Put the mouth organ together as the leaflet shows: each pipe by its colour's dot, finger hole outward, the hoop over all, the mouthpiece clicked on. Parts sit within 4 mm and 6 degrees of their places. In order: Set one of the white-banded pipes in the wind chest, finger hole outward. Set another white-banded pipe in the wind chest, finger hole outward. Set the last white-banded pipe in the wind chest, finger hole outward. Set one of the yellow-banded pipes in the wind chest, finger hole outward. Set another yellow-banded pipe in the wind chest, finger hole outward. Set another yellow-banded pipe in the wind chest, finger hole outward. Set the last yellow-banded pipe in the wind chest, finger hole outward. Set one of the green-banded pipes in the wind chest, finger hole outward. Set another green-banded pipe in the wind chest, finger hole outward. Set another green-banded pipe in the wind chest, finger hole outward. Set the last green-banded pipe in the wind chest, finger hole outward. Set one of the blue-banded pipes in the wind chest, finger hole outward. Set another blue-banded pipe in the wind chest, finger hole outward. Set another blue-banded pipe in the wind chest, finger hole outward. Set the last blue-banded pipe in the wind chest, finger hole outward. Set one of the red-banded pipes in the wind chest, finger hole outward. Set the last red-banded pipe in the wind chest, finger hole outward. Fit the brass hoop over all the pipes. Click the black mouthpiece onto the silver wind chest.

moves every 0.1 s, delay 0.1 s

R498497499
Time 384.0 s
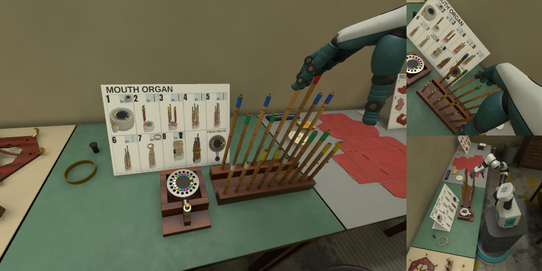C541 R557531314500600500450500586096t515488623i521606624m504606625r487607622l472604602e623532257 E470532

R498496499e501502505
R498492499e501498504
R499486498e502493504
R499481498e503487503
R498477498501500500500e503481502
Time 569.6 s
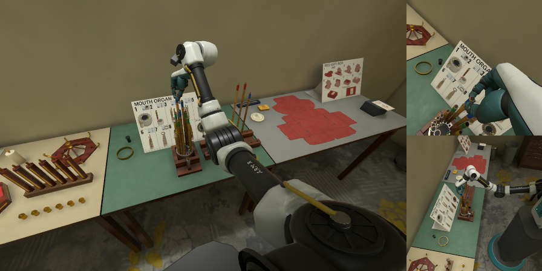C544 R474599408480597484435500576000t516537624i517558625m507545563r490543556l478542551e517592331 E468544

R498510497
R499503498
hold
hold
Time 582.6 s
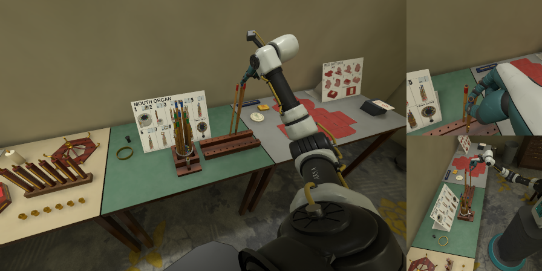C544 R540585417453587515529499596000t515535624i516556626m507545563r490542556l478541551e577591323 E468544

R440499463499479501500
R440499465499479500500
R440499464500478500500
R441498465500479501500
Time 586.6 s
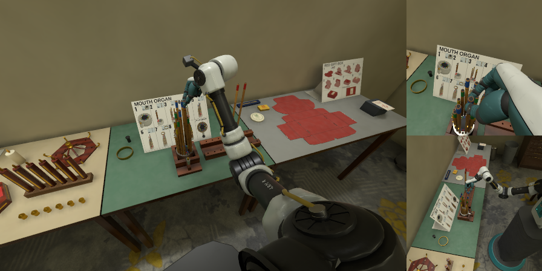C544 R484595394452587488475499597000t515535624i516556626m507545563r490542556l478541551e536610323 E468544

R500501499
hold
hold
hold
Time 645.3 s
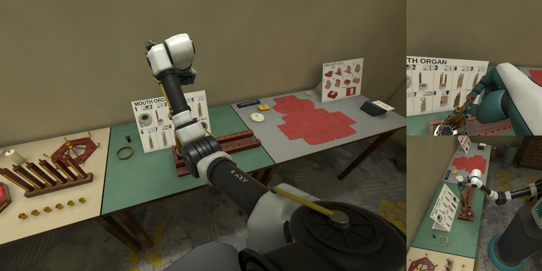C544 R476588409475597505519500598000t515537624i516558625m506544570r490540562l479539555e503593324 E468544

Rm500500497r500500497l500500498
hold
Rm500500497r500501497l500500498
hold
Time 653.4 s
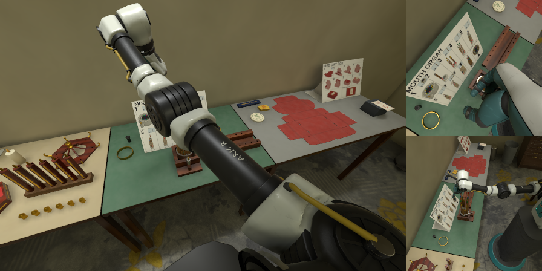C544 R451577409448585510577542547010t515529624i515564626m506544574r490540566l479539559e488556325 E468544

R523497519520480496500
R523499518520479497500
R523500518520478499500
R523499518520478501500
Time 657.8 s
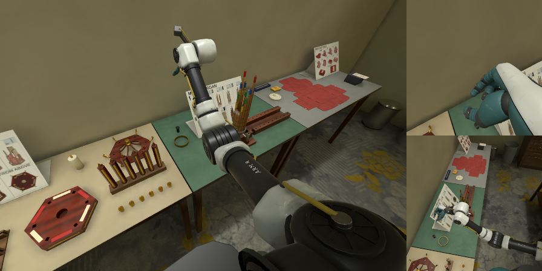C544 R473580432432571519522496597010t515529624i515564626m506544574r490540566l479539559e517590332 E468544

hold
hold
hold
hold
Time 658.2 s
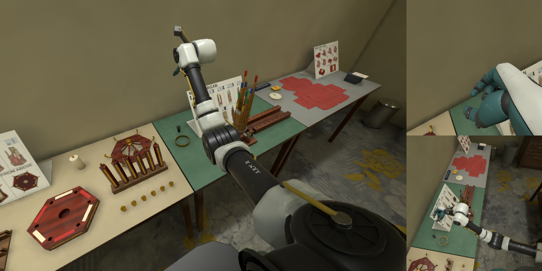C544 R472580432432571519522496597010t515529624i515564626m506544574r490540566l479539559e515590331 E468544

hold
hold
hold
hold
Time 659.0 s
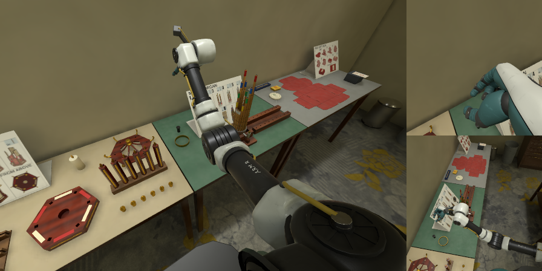C544 R472580432432571519522496597010t515529624i515564626m506544574r490540566l479539559e515590331 E468544

R499502498e501504501
R499510498e501511501
R500519498e501520501
R500524498e501525501
R500529499e502528500
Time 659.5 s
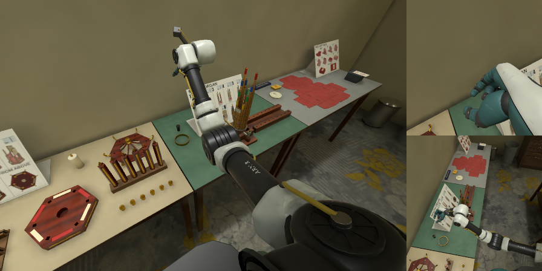C544 R472581432432571519522496597010t515529624i515564626m506544574r490540566l479539559e515592331 E468544

R499525499e501525501
R499520498e501523502
R499518498e500523502
R500520498e501524503
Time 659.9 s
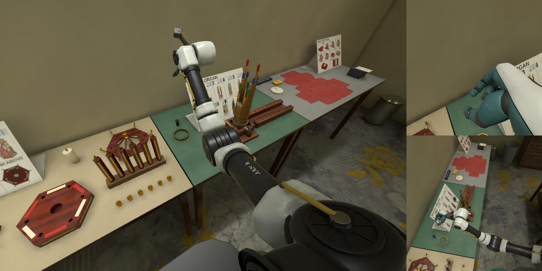C545 R473582431432571519522496597010t515529624i515564626m506544574r490540566l479539559e516593330 E468544

R500521498e501524503
R500520498e501523503
R500518498e500522503
R500518498e500522503
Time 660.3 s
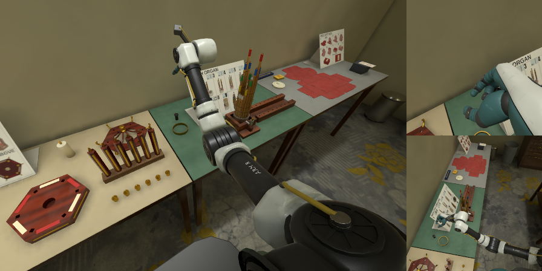C546 R474582430432571519522496597010t515529624i515564626m506544574r490540566l479539559e517593329 E468544

R500517498e500522503
R500515498e500521504
R500509498e499518505
R500501498
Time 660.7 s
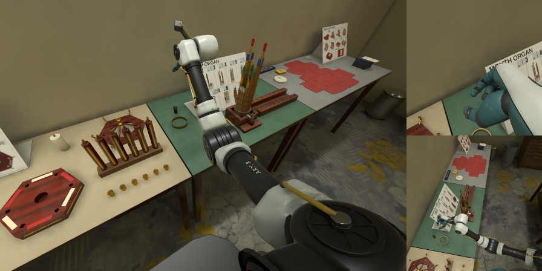C547 R475581428432571519522496597010t515529624i515564626m506544574r490540566l479539559e518593328 E468544

hold
hold
hold
hold
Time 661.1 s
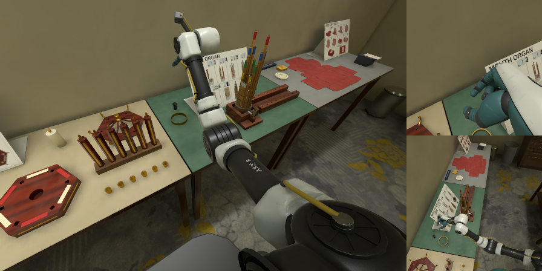C547 R476578427432571519522496597010t515529624i515564626m506544574r490540566l479539559e518591328 E468544

hold
Rt500498500i500503500m500500501
Rt500489502i500514502m499501512
Rt500475502i502524502m498511534
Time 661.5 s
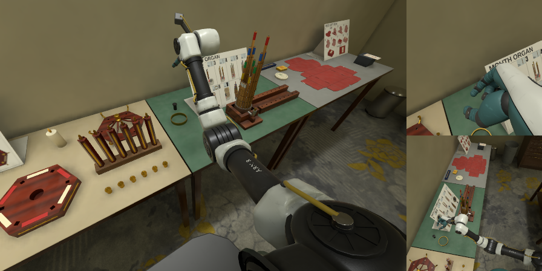C547 R476578427432571519522496597012t515528625i515566626m506544575r490540566l479539559e518591328 E468544

Rt500467499i505532499m497545546
Rt500471497i505524497m498558535
Rt500482497i507516497m502546514
Rm503522501
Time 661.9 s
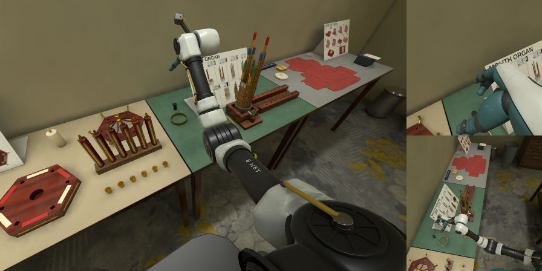C547 R476578427432571519522496597090t515492624i520601626m503593626r490540566l479539559e518591328 E468544

hold
hold
R500512498m500501500
R500528498
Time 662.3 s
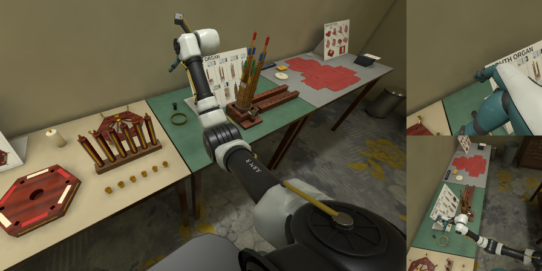C547 R476578427432571519522496597096t515488623i524604625m506606625r490540566l479539559e518592328 E468544

R501548498
R502559497
R502569497
R502571497
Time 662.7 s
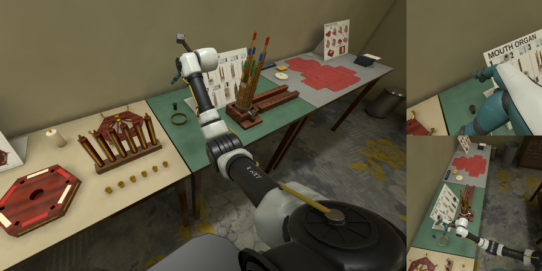C547 R476599426432571518522496597096t515488623i524604625m506606626r490540566l479539559e523604322 E468544

R501572497
R501572496
R501565497
R500556497
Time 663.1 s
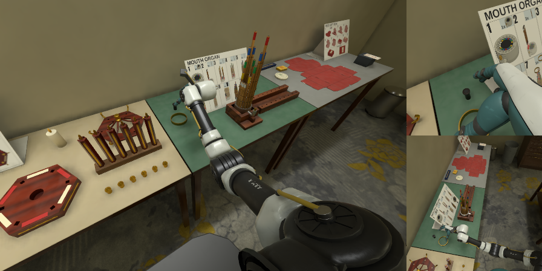C547 R477627426432571518522496597096t515488623i524604625m506606626r490540566l479539559e525612316 E468544

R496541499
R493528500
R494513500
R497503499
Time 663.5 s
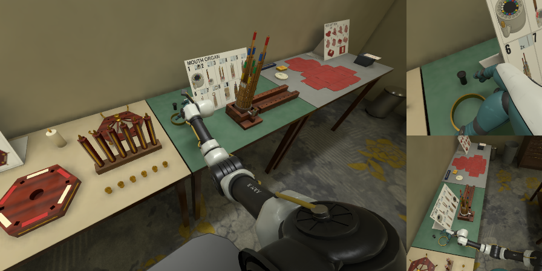C547 R475643426432571518522496597096t515488623i524604625m506606626r490540566l479539559e523613315 E468544

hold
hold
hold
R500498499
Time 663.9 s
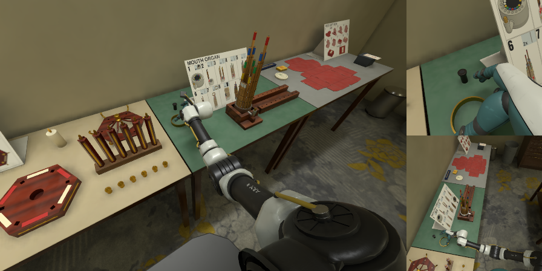C547 R475643426432571519522496597096t515488623i524604625m506606626r490540566l479539559e523613315 E468544

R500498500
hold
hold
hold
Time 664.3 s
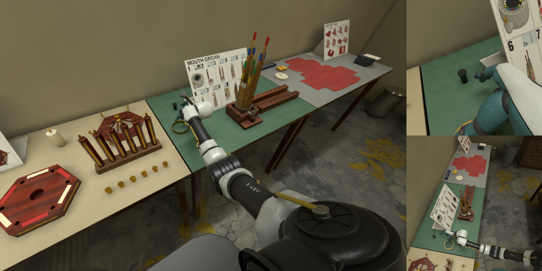C547 R475643427432571519522496597096t515488623i524604625m506606626r490540566l479539559e523612315 E468544

hold
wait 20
R503496488
R506495477
R510493463
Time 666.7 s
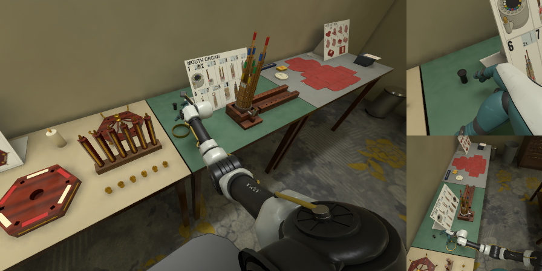C547 R476643424432571519522496597096t515488623i524604625m506606626r490540566l479539559e525616311 E468544

R511491456
R511493455
R508495460
R502502472
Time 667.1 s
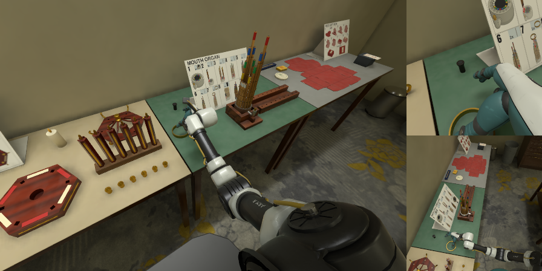C547 R480641409432571519523495597096t515488623i524604625m506606626r490540566l479539559e534627299 E468544

R495507485
R494507494
hold
hold
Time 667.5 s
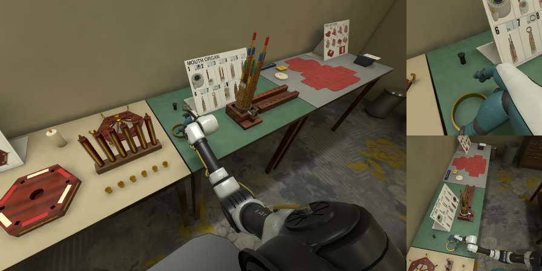C547 R479643403432571519522496597096t515488623i524604625m506606626r490540566l479539559e534629296 E468544

hold
R500498499
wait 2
R500507500
R501516501
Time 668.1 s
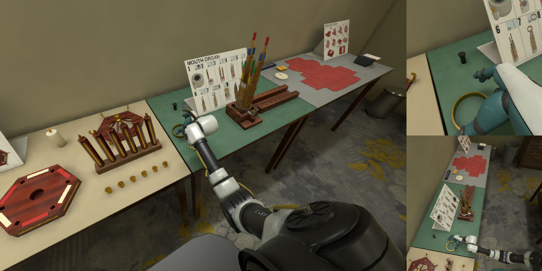C547 R479644403432571519522496597096t515488623i524604625m506606626r490540566l479539559e534629296 E468544

R501521501
R500518500501500500500
R500515499
R500513498t500510502i500494501m500494500
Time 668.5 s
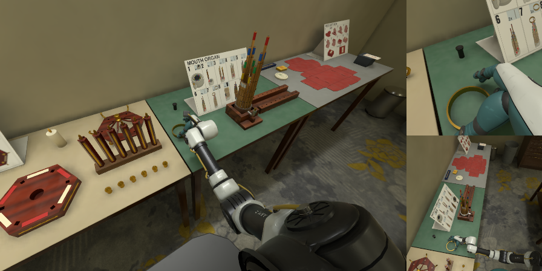C547 R480652404432571519522495597096t515488623i524604625m506606626r490540566l479539559e533629295 E468544

R500507499i500490501m500488500
Rt500508501
R500498499t500502500i500500499m500496500
Rt500503501i500505500m500501500
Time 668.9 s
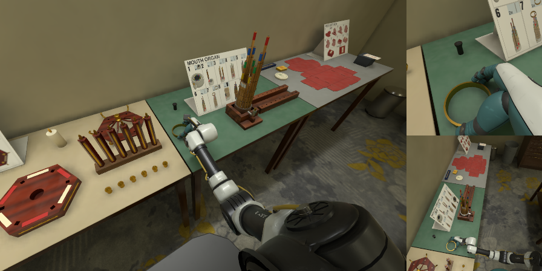C547 R480655404432571519522495597086t515495624i524596626m506597625r490540566l479539559e533630294 E468544

Rt500508502i499502501m500498500r500501499l500501499
Rt500513502i499497501m500495500r500500497l500500497
Ri499495501m500493500l501500497
Rr500500497l501500497
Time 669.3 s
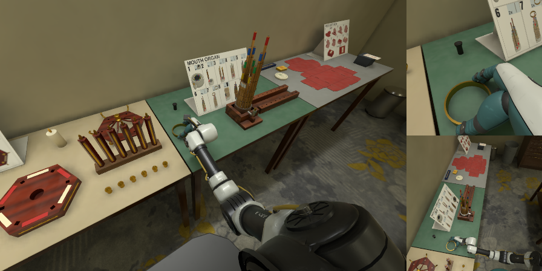C547 R480655404432571519522495597084t515499625i523598627m506598625r491540563l479539557e533630294 E468544

Rm500492500r500500497
R500496499i500498500l500500498
R502485499r499500497l500500498
R504470498
R506452499t500509501i500499500r500501497l500501498
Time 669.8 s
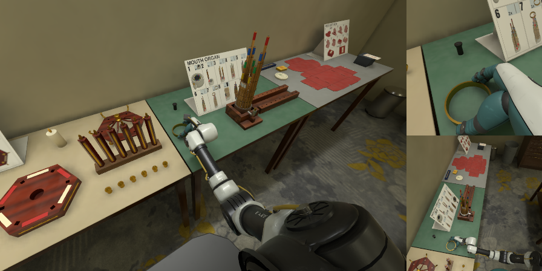C547 R480652404432571519522495597083t515499625i524596627m506598625r490540559l479539554e535629295 E468544

R507438499
R507429501500500500500
R506426501r499501499l500501499
R506423502
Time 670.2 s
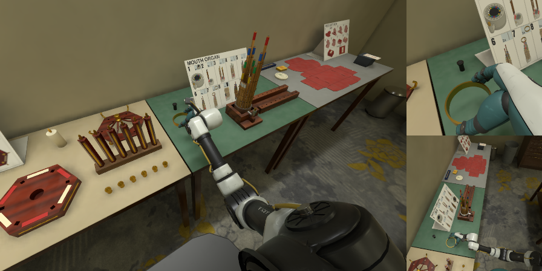C547 R483628404432571519523495597083t515499625i524595627m506598625r490541557l479540552e537626302 E468544

R506425501500500500500
R507425501t499509500r500502499l500501499
R507424501
R506425502500500500500
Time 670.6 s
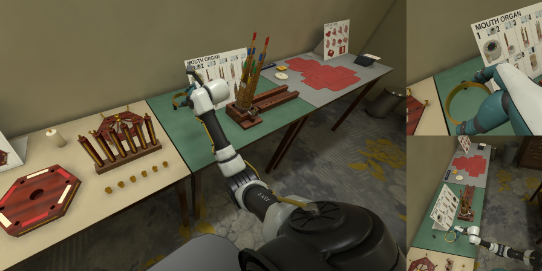C547 R486599405432571520523495597083t515499625i524595627m506598625r490542556l478542551e536616314 E468544

R506425502t500510501i500498500m501491500
R506425501500501500500
R506425501
R507426501
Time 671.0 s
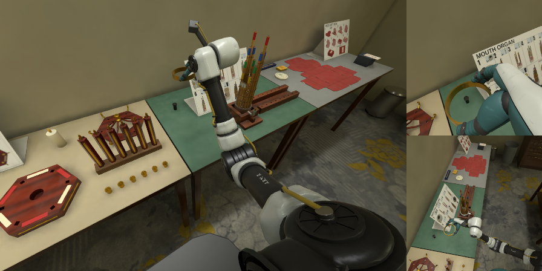C547 R488571406432570520524496597082t515499625i524594627m506598625r490543556l478542551e530600326 E468544

R511427503501502500500
R525436507501507500500
R540450513501512501500
R554469518501516502500
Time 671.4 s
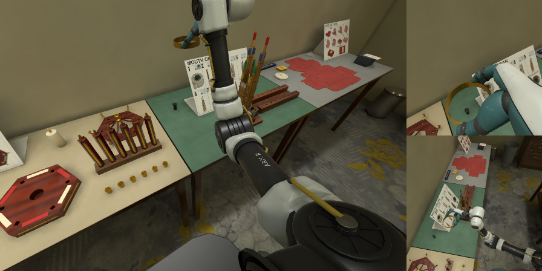C547 R495545409433570524529495596082t515499625i524594627m506598625r490543556l478542551e528581335 E468544

R562484521501519502500
R564495522501521502500
R564497522502521502500
R562498521502521502500
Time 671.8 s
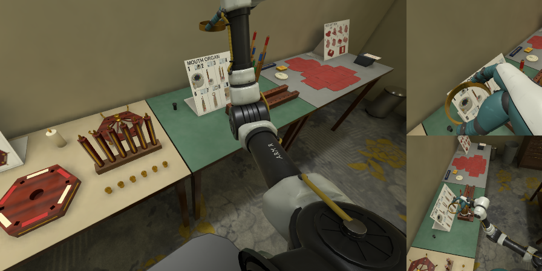C547 R519539419439568541553496585082t515499625i524594627m506598625r490543556l478542551e539577337 E468544

R562498521502521501500
R562498522502521501500
R562499522502519501500
R557499521502515501500
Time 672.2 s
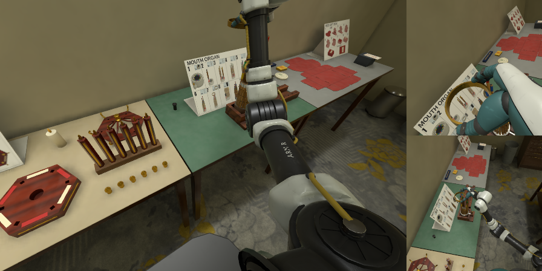C547 R545539429452566558574495567082t515499625i524594627m506598625r490543556l478542551e549574337 E468544

R549500519501510500500
R531505516501506500500
R514509513
R502508508
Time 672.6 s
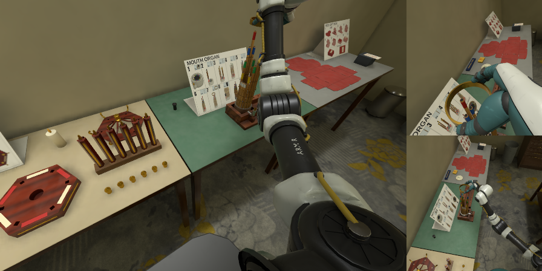C547 R562541437459565564582495557082t515499625i524594627m506598625r490543556l478542551e553571337 E468544

hold
hold
R499498497
hold
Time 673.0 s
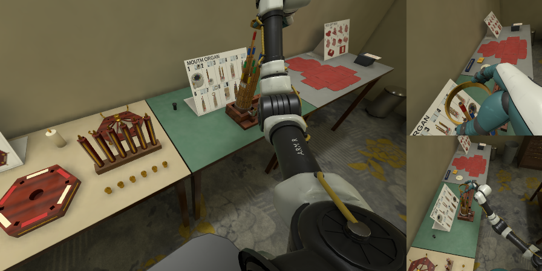C547 R562543439459565564582495557082t515499625i524594627m506598625r490543556l478542551e553571337 E468544

R499502497500502500500t501511501i499500500m500490500
R499509496501504499500
R498511495501505499500
hold
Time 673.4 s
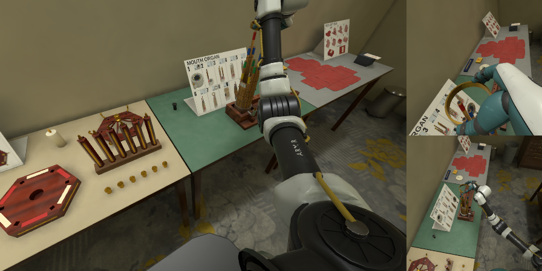C547 R562546438462565566584494554082t515499625i523594627m506598625r490543556l478542551e553575336 E468544

hold
hold
R499498498
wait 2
R499499498
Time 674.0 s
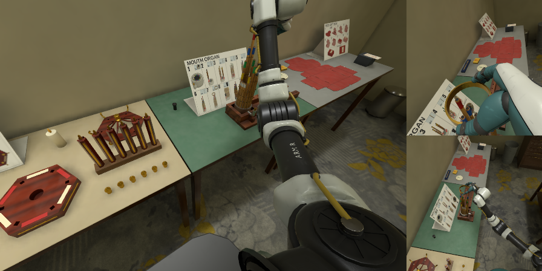C547 R562547438463565567585494553082t516499625i523594627m506598625r490543556l478542551e553576336 E468544

hold
hold
hold
R500501498
R501505499501500499500t499511501i500499500
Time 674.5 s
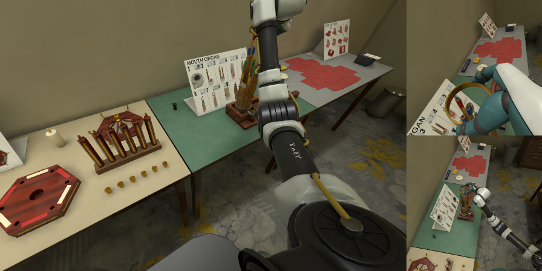C547 R562547438463565567585494553082t516499625i523594627m506598625r490543556l478542551e553576336 E468544

R501510499
R500512499
R499512498
R499513498
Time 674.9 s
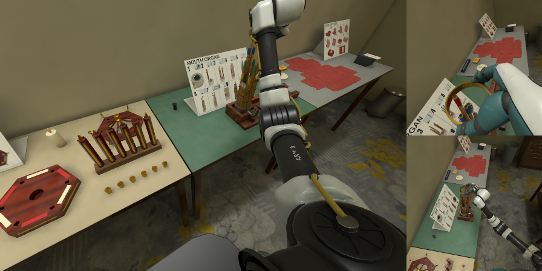C547 R562552438464564567585493553082t515499625i523593627m506598625r490543556l478542551e556580334 E468544

R500519498
R500525498
R500531498
R499533498
